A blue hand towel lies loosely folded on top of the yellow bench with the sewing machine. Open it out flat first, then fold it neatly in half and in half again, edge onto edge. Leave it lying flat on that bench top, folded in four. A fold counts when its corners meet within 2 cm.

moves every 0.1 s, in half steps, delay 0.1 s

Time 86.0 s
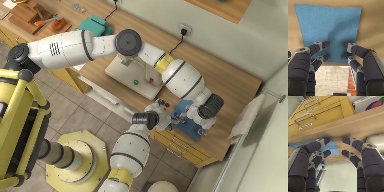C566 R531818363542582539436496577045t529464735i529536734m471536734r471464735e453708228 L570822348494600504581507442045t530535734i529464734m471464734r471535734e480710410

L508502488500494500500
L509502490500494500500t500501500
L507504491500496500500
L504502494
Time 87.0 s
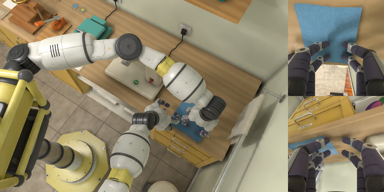C566 R530818363542582539436496577046t529464735i529536734m471536734r471464735e453708228 L572822346494600504583507445046t529536735i529464734m471464734r471536735e481711407

R493484488500498500500t501499500
R488480481497488497500
R485486478491476493500t500500499e497474477 Lt500501500
R485496480487470490500t499501500e498482479
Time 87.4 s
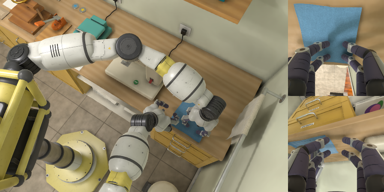C566 R528815360541582540430501571046t530464735i529536734m471536734r471464735e452704224 L572822346495600504583507445046t530536735i529464734m471464734r471536735e481711407

R486500482485466491500e498490479
R485504480484464492500e498494479
R485504480485464491500e499494481
R484502483485466491500
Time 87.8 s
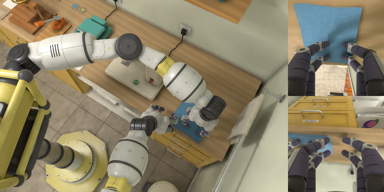C566 R524815355537583541413515547045t529465735i529536734m471536734r471464735e452702219 L572822346494600504583507445046t529536735i529464734m471464734r471536735e481711407

R484502481485466491500
R486502482485466491500
R486504482485466489500
R486504482485466489500
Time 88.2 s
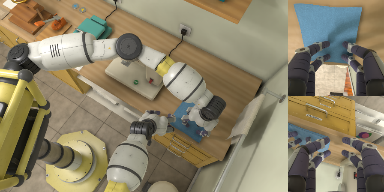C566 R521815352534585541407525525045t529465735i529536734m471536734r471464735e451701216 L572822346494600504583507445046t529536735i529464734m471464734r471536735e481711407

R487502484485466489500
R493502488485466491500
R497506493485464491500
R500508494485466491500
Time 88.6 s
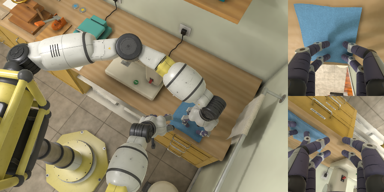C566 R519816349531586540406535497045t529465735i529536734m471536734r471464735e451701213 L572822346494600504583507445046t529536735i529464734m471464734r471536735e481711407

R502508495485466491500
R501506497485466489500 Lt500500501
R501506497485466489500 Lr500502500
R501506497485466489500
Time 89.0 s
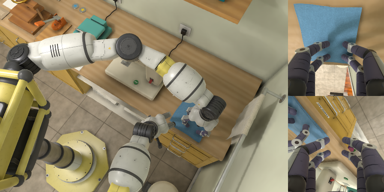C566 R519818348527588538413540469045t529465735i529536734m471536734r471464735e452703214 L572822346495600504583507445045t529536735i529464734m471464734r471536735e481711407

R505506496485466489500e501500513 Lt500500499
R503506497487466488500
R503506497487466488500
R502508495487468488500
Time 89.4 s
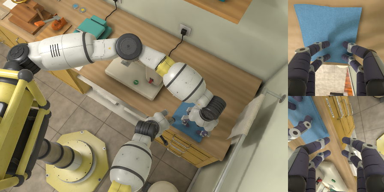C566 R520819347525590535431542441045t529465735i529536734m471536734r471464735e452704216 L572822346494600504583507445045t529536734i529464734m471464734r471537734e481711407

R503512497487472490500 Lr500500501
R503520501491484495500
R503526503497494497500 Lt500500501
R503520503
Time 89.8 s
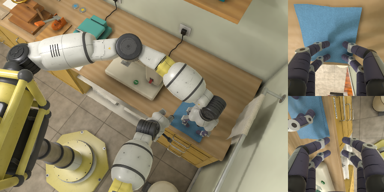C566 R520823347524591533439541432045t529465735i529536734m471536734r471464735e452707219 L572822346494600504583507445045t529536734i529464734m471464734r471536735e481711407

R502506499500500500500
R502498499
L500504500r500499500
hold
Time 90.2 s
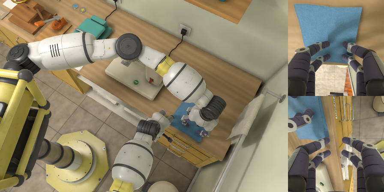C566 R520824347524591533439541432045t529465735i529536734m471536734r471464735e452707219 L572822346495600504583507445045t529535735i529464734m471464734r471536735e481711407

R506504500 Lt500501499
R510506498
R510512498
R506514498
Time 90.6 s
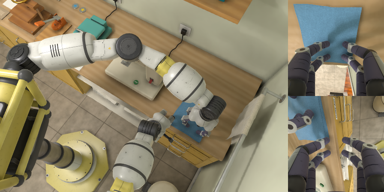C566 R522825347524591533439541432045t529465735i529536734m471536734r471464735e453709219 L572822346495600504583507445046t529536734i529464734m471464734r471535735e481711407

R502510499 Lr500501500
Li500501500m500501500r500499500
Lt500498500i500505499m500505499r500494499
Lt500495499i500509498m500509498r500490498
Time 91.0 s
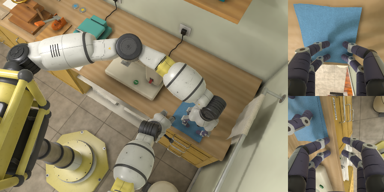C566 R522826347524591533439541432045t529465735i529536734m471536734r471464735e453710219 L572822346494600504583507445044t529536734i529466734m471465734r471534734e481712407

Lt500495499i500509498m500509498
Li500505499m500505499
Li500501500m500501500r500499500
Lt500500501i500499501m500499501r500501501
Li500498501m500498501r500502501
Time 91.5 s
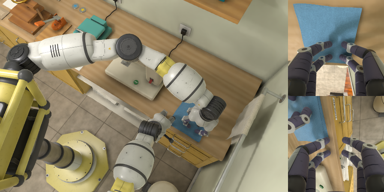C566 R522826347524591533439541432045t529465735i529536734m471536734r471464735e453710219 L572822346494600504583507445033t529531734i529472733m471472733r471527733e481712406

R500502500 Lt500501501i500497501m500497501r500502501
R500504500 Lt500500501i500498501m500498501
R502506499
hold
R500504500t500499500
Li500501500
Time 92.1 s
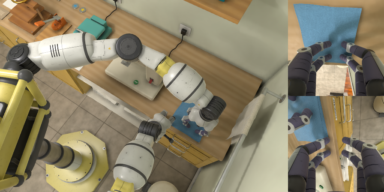C566 R522826347525591533439541432046t529464735i529536734m471536734r471464735e453710219 L572822346495600504583507445034t529531734i529471734m471470734r471528734e481711406

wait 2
R500504500
R500506500 L502502499501498502500
Rt501500500 L505502496
L508502493500496500500
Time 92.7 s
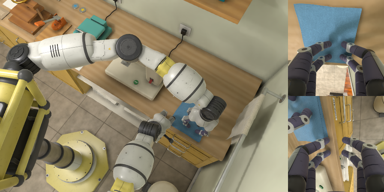C566 R522827347525591533439541432046t530464735i529536734m471536734r471464734e453710219 L572822345494600504584507446033t529530734i529471734m471470734r471528734e481712405

L509502490500494500500
L509502490500494500500m500501500
L509502490500494500500
Rt500501500 L506502493
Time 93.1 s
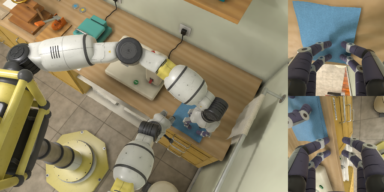C566 R522827347525591533440541432046t530464735i529536734m471536734r471464734e453710219 L574822344494600504586507449033t530530734i529471734m471471734r471528734e481713401

L503502497
hold
Rt499501500
hold
L502502499
hold
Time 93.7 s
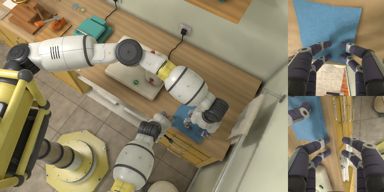C566 R522827347525591533440541432046t529464735i529536734m471536734r471464734e453710219 L574822343494600504586507450033t529530734i529471734m471471734r471528734e481714401

L503502497
L504502494
L503502492
L503502492
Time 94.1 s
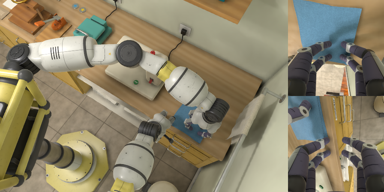C566 R522827347525591533440541432046t529464735i529536734m471536734r471464734e453710219 L575822342494600504586507450033t530530734i529471734m471471734r471528734e481714399

L504502494
L504502494
L504502494
L504502494
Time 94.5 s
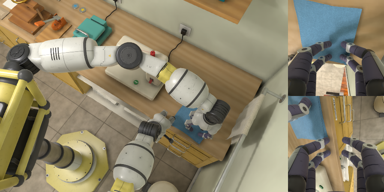C566 R522827347525591533440541432046t529464735i529536734m471536734r471464734e453710219 L575822341494600504586507450033t530530734i529471734m471471734r471528734e481715397

L504502494
L503502492
Rt500502499 L503502492
Rt501502499 L503502492
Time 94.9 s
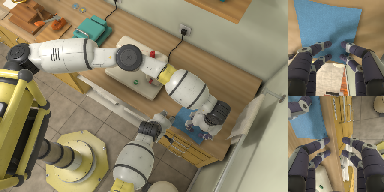C566 R522827347525591533440541432046t529464734i529536734m471536734r471464734e453710219 L576822339494600504586507450033t530530734i529471734m471471734r471528734e481716395

Rt501502500 L504502494
L506502493
L506502493
Rt500501500 L503502492
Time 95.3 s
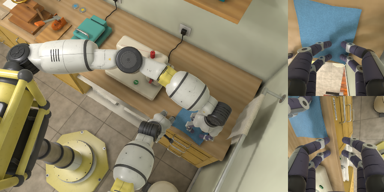C566 R522826347525591533440541432045t530465734i529536734m471536734r471464734e453710219 L577822338494600504586507450032t530530734i529471734m471471734r471528734e481717392

L504502494
Rt499501500 L503502497
L503502497
hold
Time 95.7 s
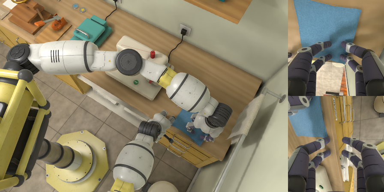C566 R522826347525591533440542432045t529465734i529536734m471536734r471464734e453710219 L577822337494600504586507450033t530530734i529471734m471471734r471528734e481718390

L500502500
hold
hold
R498496501 L501488502
